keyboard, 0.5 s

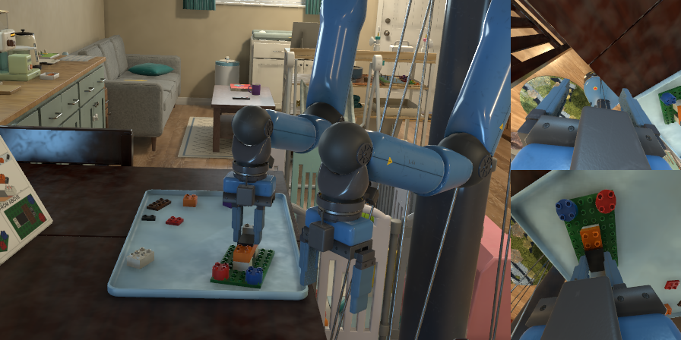R 5 484 1135, 0 100 0, -98 0 19, 31. L 136 446 850, 0 100 0, -64 0 77, 94. Base. Camera 547, 1 29 96, 100 -4 0

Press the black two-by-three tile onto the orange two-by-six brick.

R> d1 r9 z14
